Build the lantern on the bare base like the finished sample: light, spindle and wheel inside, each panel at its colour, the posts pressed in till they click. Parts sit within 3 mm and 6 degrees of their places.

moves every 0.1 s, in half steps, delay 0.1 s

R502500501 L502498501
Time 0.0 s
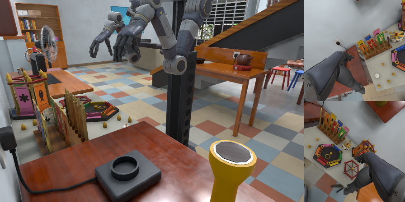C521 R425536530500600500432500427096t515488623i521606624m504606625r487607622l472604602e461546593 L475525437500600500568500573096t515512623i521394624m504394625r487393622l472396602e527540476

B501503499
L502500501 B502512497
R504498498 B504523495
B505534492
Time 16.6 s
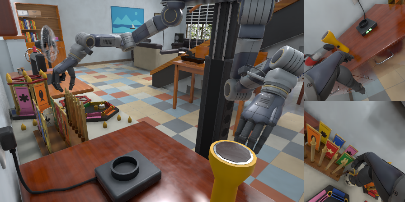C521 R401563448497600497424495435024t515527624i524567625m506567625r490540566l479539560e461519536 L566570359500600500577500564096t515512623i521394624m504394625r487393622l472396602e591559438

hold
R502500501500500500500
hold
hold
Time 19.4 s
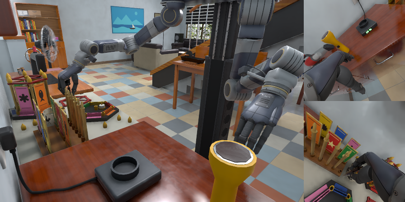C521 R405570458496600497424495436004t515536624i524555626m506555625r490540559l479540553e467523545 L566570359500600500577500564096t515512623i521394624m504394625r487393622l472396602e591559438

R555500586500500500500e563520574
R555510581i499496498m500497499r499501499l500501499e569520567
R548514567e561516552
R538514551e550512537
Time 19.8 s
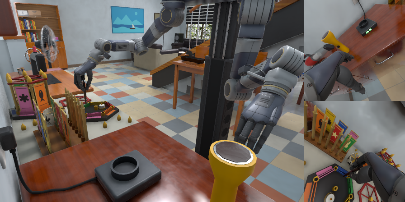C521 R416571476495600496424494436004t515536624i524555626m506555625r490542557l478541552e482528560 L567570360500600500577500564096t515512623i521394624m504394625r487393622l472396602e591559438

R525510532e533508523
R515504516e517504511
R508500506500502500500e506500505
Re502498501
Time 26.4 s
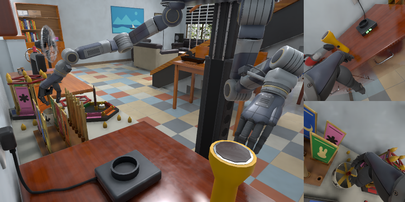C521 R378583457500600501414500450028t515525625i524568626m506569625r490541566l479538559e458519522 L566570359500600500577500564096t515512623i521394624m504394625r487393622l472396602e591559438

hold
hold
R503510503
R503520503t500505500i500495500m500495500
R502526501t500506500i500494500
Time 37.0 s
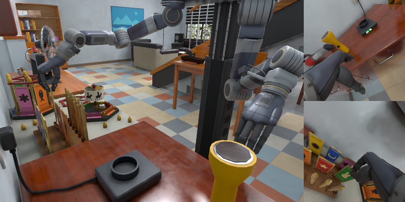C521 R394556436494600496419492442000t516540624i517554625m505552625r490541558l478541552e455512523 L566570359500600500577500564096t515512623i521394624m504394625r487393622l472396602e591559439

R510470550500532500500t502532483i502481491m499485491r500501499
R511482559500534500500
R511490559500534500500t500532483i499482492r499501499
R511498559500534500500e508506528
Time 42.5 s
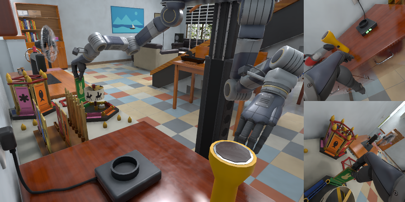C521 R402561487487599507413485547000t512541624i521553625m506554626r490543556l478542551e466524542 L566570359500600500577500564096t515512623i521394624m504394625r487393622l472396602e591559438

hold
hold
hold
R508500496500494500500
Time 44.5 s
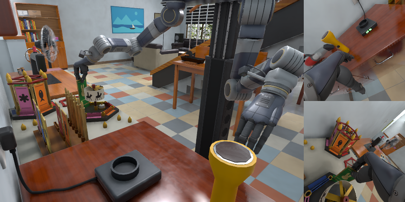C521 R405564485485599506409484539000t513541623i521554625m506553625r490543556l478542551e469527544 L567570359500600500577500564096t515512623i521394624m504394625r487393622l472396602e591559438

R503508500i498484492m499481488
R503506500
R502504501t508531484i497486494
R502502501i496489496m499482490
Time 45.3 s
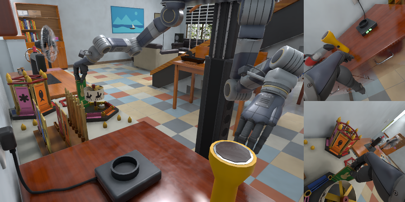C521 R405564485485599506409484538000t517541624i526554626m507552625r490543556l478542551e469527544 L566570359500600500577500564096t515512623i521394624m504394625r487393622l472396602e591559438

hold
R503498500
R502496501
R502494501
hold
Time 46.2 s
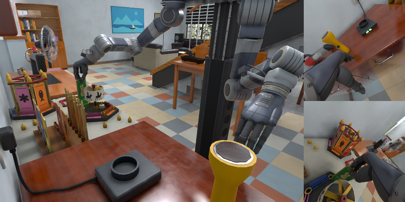C521 R405563485485599504406484530000t517540624i526554626m506552625r490543556l478542551e470526547 L566570359500600500577500564096t515512623i521394624m504394625r487393622l472396602e591559438

R503498500500492500500
hold
hold
Rt503531484m499482489
hold
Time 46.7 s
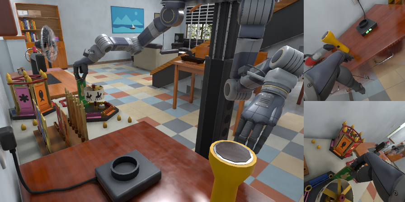C521 R405563485485599504405484526000t517540624i526554626m506552625r490543556l478542551e471525548 L566570359500600500577500564096t515512623i521394624m504394625r487393622l472396602e591559439

hold
R503498503500496500500i494484493m500483490
R502498504500492497500
R500498506500494497500
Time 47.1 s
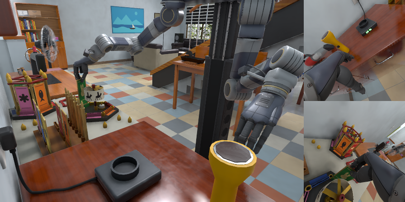C521 R406563485485599503404485524000t516541624i525555626m505552625r490543556l478542551e471525550 L566570359500600500577500564096t515512623i521394624m504394625r487393622l472396602e591559439

Rt504530485i495482492m500484490
R502500501
R503504500i497479490
R503506500t500528486i502475488
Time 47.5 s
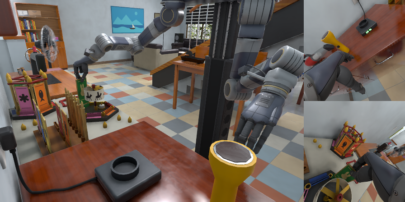C521 R405563486486599503404486522000t520542624i516555625m505549624r490543556l478542551e472525550 L566570359500600500577500564096t515512623i521394624m504394625r487393622l472396602e591559438

R503506500t497528485i500476488m499489493
R503506500t493529485i496480491m499491495
R502508501
R502500501500500500500t491530485i495482492m498490494
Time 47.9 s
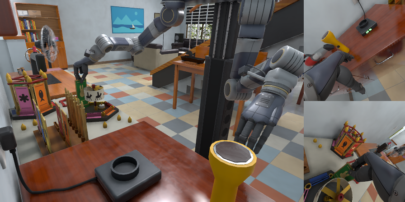C521 R405564486486599503404485522000t524541624i525555626m508548623r490543556l478542551e472526550 L567570359500600500577500564096t515512623i521394624m504394625r487393622l472396602e591559439

hold
R500500500t490531484i494484493
Ri493488495m500489494
Ri493487494
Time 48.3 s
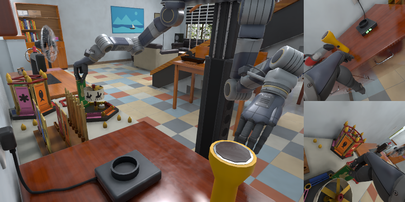C521 R405564486486599503404486522000t521540624i527554626m504550624r490543556l478542551e472525550 L566570359500600500577500564096t515512623i521394624m504394625r487393622l472396602e591559438

Rt493531484i494484493
Rt493530484i494483492
Rt491525488i496485493m504491495
Rt491520491m504493496
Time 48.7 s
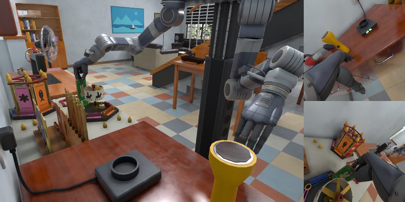C521 R405564486486599503404485522000t518542624i520556626m502550625r490543556l478542551e472526550 L566570359500600500577500564096t515512623i521394624m504394625r487393622l472396602e591559438

Rt492516493i501485494m503493496
Rt493515493i500488495
Rt496515494i499491497
Rt503514495i499497499
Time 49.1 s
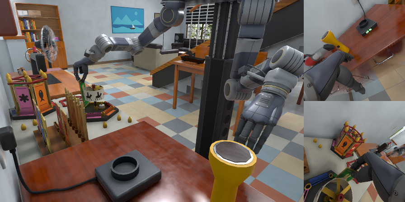C521 R405564486486599503404486522000t508540623i524550624m508555626r490543556l478542551e472526550 L566570359500600500577500564096t515512623i521394624m504394625r487393622l472396602e591559438

Rt506513496i499499500
Rt507513496m497489494
Rt507513496
Ri499496498
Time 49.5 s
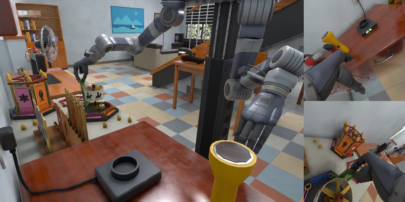C521 R405564486486599503404486522000t509540624i523552625m507554626r490543556l478542551e472526550 L566570359500600500577500564096t515512623i521394624m504394625r487393622l472396602e591559438

Rt507513496m499490495
hold
R503494500
R502490501
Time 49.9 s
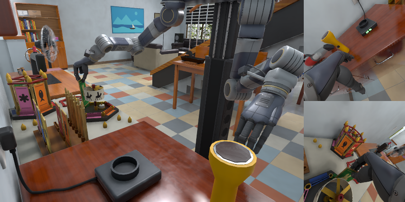C521 R405564486486599503404486523000t510539624i524553625m505554626r490543556l478542551e472525550 L566570359500600500577500564096t515512623i521394624m504394625r487393622l472396602e591559438

R499488502t507513496m500491496
R497488503
R495492503
R495494503
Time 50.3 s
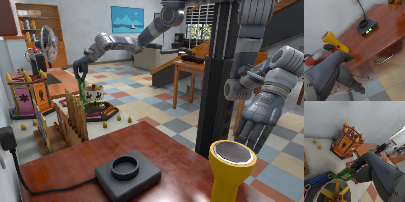C521 R405562486486599503404486522000t512539624i524553625m505553626r490543556l478542551e471525550 L566570359500600500577500564096t515512623i521394624m504394625r487393622l472396602e591559438

hold
hold
hold
Rt506514495i498493497
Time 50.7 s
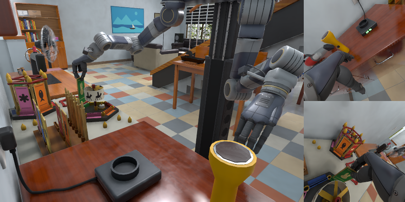C521 R404561486486599503404486522000t513539624i524553625m505553626r490543556l478542551e471524550 L566570359500600500577500564096t515512623i521394624m504394625r487393622l472396602e591559439

hold
hold
R506500500498506499500
R507500498500514497500m500493496
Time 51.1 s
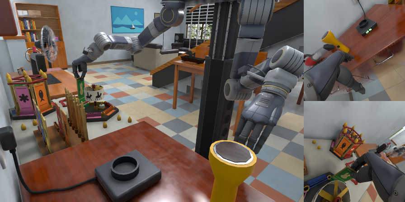C521 R404562486486599503404486524000t514539624i523553625m505553626r490543556l478542551e471525549 L566570359500600500577500564096t515512623i521394624m504394625r487393622l472396602e591559439

R507502498501516496500
R505502497500512497500
R505502497501508498500t505514495
R503502500500506500500
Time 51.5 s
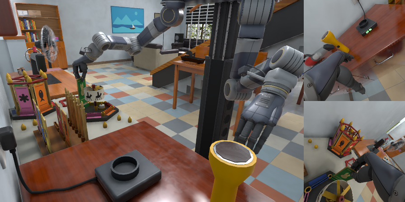C521 R405562486489599505406488533000t514539624i523553625m505553626r490543556l478542551e469525546 L566570359500600500577500564096t515512623i521394624m504394625r487393622l472396602e591559439

hold
R503498500500500500500
hold
R503498500
hold
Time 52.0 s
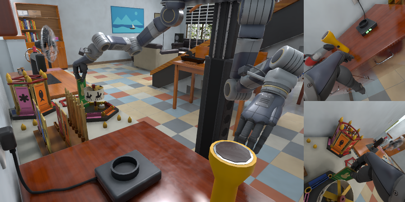C521 R405563486489599505407488534000t515539624i523553625m505553626r490543556l478542551e469526545 L566570359500600500577500564096t515512623i521394624m504394625r487393622l472396602e591559439

hold
R502498501498498499500
R502498501497496497500
R503498503497494497500
hold
R502500501500498497500
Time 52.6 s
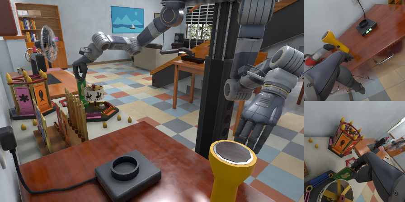C521 R405563486491600503406490532000t515539624i523553625m505553626r490543556l478542551e470526547 L566570359500600500577500564096t515512623i521394624m504394625r487393622l472396602e591559439

hold
R502498501500498500500
R502498501
hold
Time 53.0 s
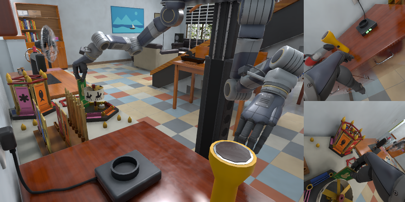C521 R405563486492600502405491530000t515539624i523553625m505553626r490543556l478542551e470526547 L566570359500600500577500564096t515512623i521394624m504394625r487393622l472396602e591559439

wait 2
R502498501
hold
R502502501
R502506501e497496500
R502510501502500501500
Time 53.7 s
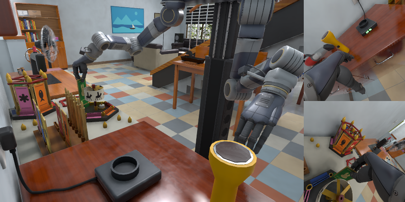C521 R405564486492600502405491530000t515539624i523553625m505553626r490543556l478542551e470525547 L566570359500600500577500564096t515512623i521394624m504394625r487393622l472396602e591559439

R502510501
R503506500
hold
hold
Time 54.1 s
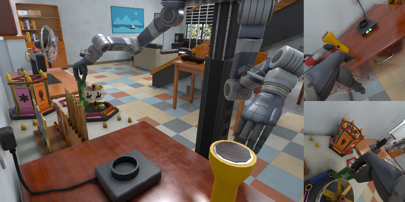C521 R405565486491600503405491530000t515539624i523553625m505553626r490543556l478542551e470526547 L566570359500600500577500564096t515512623i521394624m504394625r487393622l472396602e591559438

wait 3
R503504500500494500500
R504508498500486500500
R504510501500484500500
R504508501500486500500t503511497i499494498m500495497
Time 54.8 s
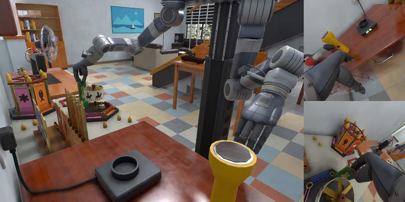C521 R405567486491600503403491522000t515539624i523554625m505552625r490543556l478542551e472526549 L566570359500600500577500564096t515512623i521394624m504394625r487393622l472396602e591559438

R503504500499492502500t501504499i500498499m500498499
R502500501499496502500t499499500i500500499m500501500
Rt499498500i500502500m500503501
Rt499497500i500503500m500504501
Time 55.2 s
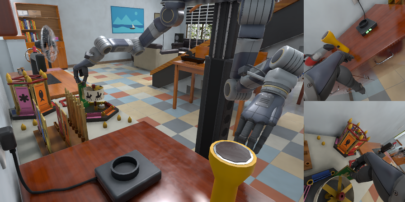C521 R405568486491600502402490518002t515537625i524555625m506553625r490543556l478542551e473527550 L566570359500600500577500564096t515512623i521394624m504394625r487393622l472396602e591559438

Rt500496499i500504500m500505500
Rt500494500i500507500m500508500r500498504l500499502
Rt500496500i500505500m500507499r500499504l501498505
Rr500498507l500499504
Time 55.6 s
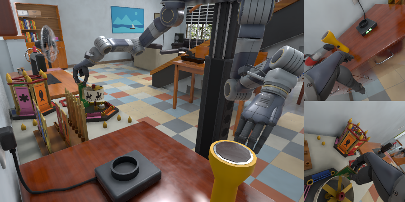C521 R405568486490600502402490518015t515531625i524562625m506561626r490541559l478540553e473527550 L566570359500600500577500564096t515512623i521394624m504394625r487393622l472396602e591559438

Rm501502500
Rr500500504l500500502
Rr500500502
Rr500500502
Rr500500502l501500502
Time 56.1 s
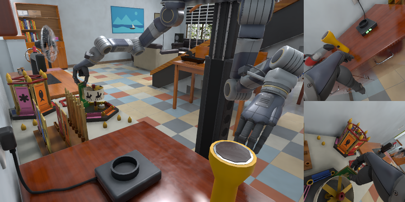C521 R405568486490600502402490518017t515531625i524562625m507563626r490541565l478540558e473527550 L566570359500600500577500564096t515512623i521394624m504394625r487393622l472396602e591559438

Rr500500502
R503498500500502500500t500505500i500496500m500495500l501499502
R500498500501514498500t500506500i500495500m500494500
R500498500501524498500t500506500i500495500m500494500
R501498498500518500500t500506500i500495500m500494500
Rt500505500i500495500m500494500
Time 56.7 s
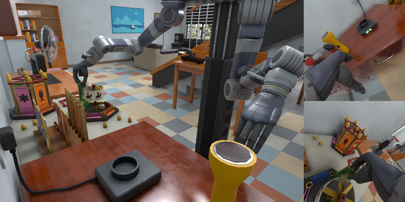C521 R405568486492600503405491529006t515537625i524558625m507557626r490540566l479539559e471527546 L566570359500600500577500564096t515512623i521394624m504394625r487393622l472396602e591559438

Rt500505500i500495500m500494500
Rt500503499i500498500m500498499
Rt501509497i499497499m499497498r500500499l500500499
R502500501t502515494i498495497m499495496r500500497l500500498
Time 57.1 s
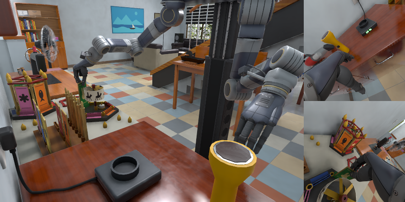C521 R405567486491600503405491530001t515538625i524555626m507554626r490540566l479539559e471527546 L567570359500600500577500564096t515512623i521394624m504394625r487393622l472396602e591559439

Rt502517494i498494497m499493496l501500497
R502498501500494500500r500500497e498492509
R503496500500486500500i498492497m499492496r500500497l501501497
R503496503500484500500r500500497
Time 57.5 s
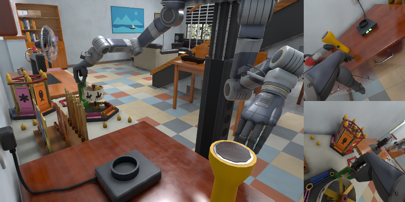C521 R405567486491600503404491527000t515540624i524555625m506554626r490540563l479539556e471526548 L566570359500600500577500564096t515512623i521394624m504394625r487393622l472396602e591559438

R503500503500486500500t501511496i499494498m500494497r500500498l500500499
R503500500500490500500t500504499i500498499m500498499r500500501l500499501
Rt500499500i500501500m500501500r500500502
Rt500498500i500502500m500503500
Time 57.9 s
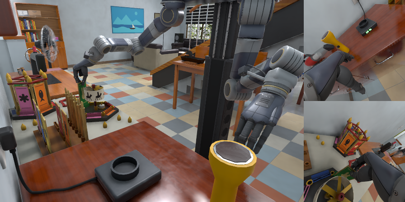C521 R405567486491600502402491518000t515539625i524556626m506554625r490540562l479539555e472526550 L566570359500600500577500564096t515512623i521394624m504394625r487393622l472396602e591559438

Rt500497500i500503500m500504500
Rm500504500
hold
Rt500498500i500499500m500501500r500500502l500500502
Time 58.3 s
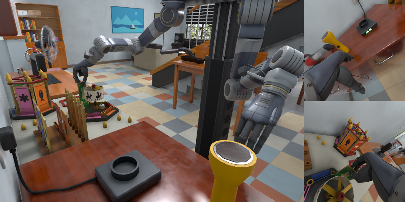C521 R405567486491600502402491518007t515537625i524559626m506558625r490540563l479539556e472526550 L566570359500600500577500564096t515512623i521394624m504394625r487393622l472396602e591559438

Ri500499500
Rr500500502
Rl500500502
Rr500500501
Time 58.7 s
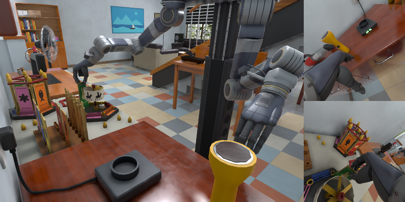C521 R405567486491600502402491518009t515535625i524558626m506559626r490540566l478539559e472526550 L566570359500600500577500564096t515512623i521394624m504394625r487393622l472396602e591559438

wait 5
Rt500496500i500504500m500504500
hold
Ri500504500
hold
hold
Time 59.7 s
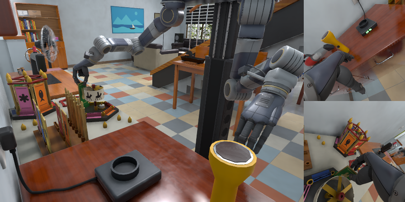C521 R405567486491600502402491518016t515531625i524562626m506563626r490540566l478539559e472526550 L566570359500600500577500564096t515512623i521394624m504394625r487393622l472396602e591559438

hold
hold
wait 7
R502498501499514502500t500507500i500494500m500494500
R500498500499526502500
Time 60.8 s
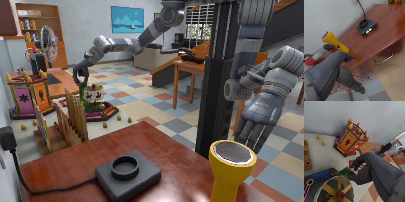C521 R405567486491600502403491523015t515532625i524562626m506562626r490540566l478539559e472526549 L566570360500600500577500564096t515512623i521394624m504394625r487393622l472396602e591559438

R500500500502518501500t500507500i500494500m500494500
Rt500506500i500493500m500494500
Rt500506500i500494500m500494500
Rt500503499i499496499m500499499
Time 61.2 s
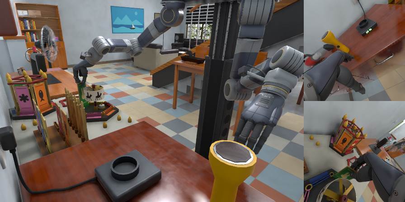C521 R405568486491600504405490530001t515538626i525555627m506554626r490540566l478539559e471527547 L566570359500600500577500564096t515512623i521394624m504394625r487393622l472396602e591559438

Rt501509497m500498498
Rt501515494i498495497m500496497r500500497l501501498
Rt502517494i498493497m499494497l501501497
Rt502515494m499493496r500500497
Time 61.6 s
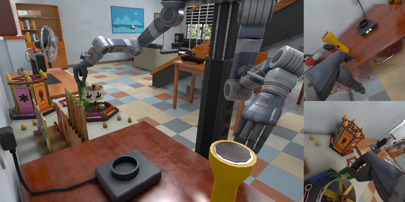C521 R405568486491600504405490530000t515541625i524555626m507555625r490540564l479539558e471527547 L566570359500600500577500564096t515512623i521394624m504394625r487393622l472396602e591559438

R503496500497496500500t502515494i498491496m499492496r500500497l501500498
R504494501497490500500i498491497r500500497l500500498
R504496501500486500500m500493497l500500498
R503500500500484500500r500500497l500500498
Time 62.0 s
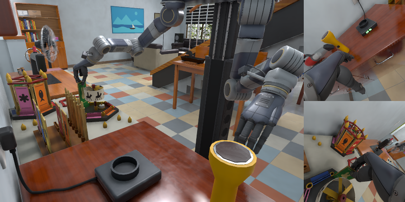C521 R405567486491600502404491526000t515541624i524555626m506554625r490540561l479540555e472527548 L566570359500600500577500564096t515512623i521394624m504394625r487393622l472396602e591559438

R503502500500488500500t501508498i499495499m500497499r500500499l500500499
R502500501500494500500t499500500i500499500m499500500r500500501l500500501
Rt499498500i500501499m499502500
Rt500498500i500503500m500503500
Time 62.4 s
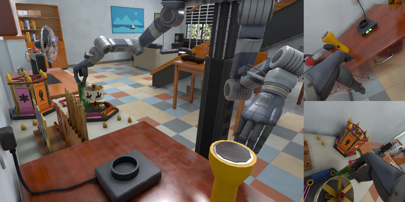C521 R405568486491600502402491518002t515538625i524556626m506555625r490540561l479540555e473527550 L566570359500600500577500564096t515512623i521394624m504394625r487393622l472396602e591559438

Rt500498500i500504500m500504500
Ri500502500m500502500
Rt500498499i500500499m500501500r500500502l501500501
Rl500500502
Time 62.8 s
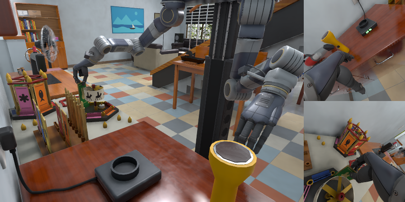C521 R405568486491600502402491518007t515537625i524559626m506558625r490540561l479540555e473527550 L566570359500600500577500564096t515512623i521394624m504394625r487393622l472396602e591559438

Rr500500502
Rt500499500r500500502l500500502
Rr500500502
Rr500500502l500500502
hold
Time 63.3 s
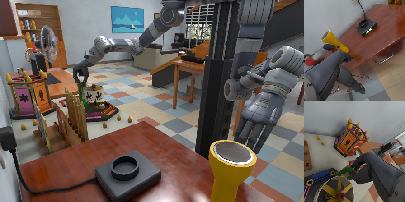C521 R405568486491600502402491518008t515535624i524558625m506558625r491540565l478539559e473527550 L566570359500600500577500564096t515512623i521394624m504394625r487393622l472396602e591559438

Rr500500501
hold
hold
hold
hold
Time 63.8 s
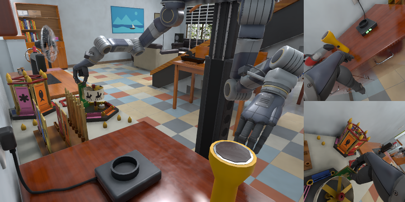C521 R405568486491600502402491518008t515535624i524558625m506558625r491540565l478539559e473527550 L566570359500600500577500564096t515512623i521394624m504394625r487393622l472396602e591559438

hold
Rt500496500i500504500m500505500
hold
hold
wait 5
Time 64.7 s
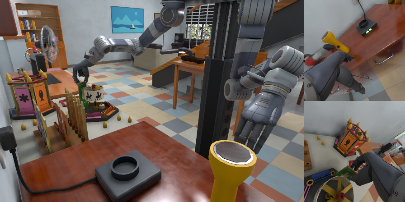C521 R405568486491600502402491518016t515531624i524562625m506563625r491540565l478539559e473527550 L566570359500600500577500564096t515512623i521394624m504394625r487393622l472396602e591559438

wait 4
R503498500500514500500t500504500i500495500m500495500e489496488
R503498500500526500500
R501498498502518501500t500504500i500495500m500495500
Rt500504500i500494500m500495500
